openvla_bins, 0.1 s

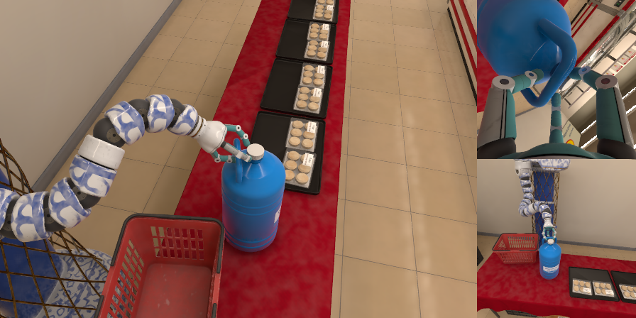R 12 -16 1077, 75 41 52, 66 -54 -53, 48, tips 0 -32 146, 29 13 146, -28 15 146. Camera 1194, 2 -67 -74

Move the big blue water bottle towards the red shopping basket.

126 127 127 128 128 128 89 128 128 128 125 127 128 128 128 128
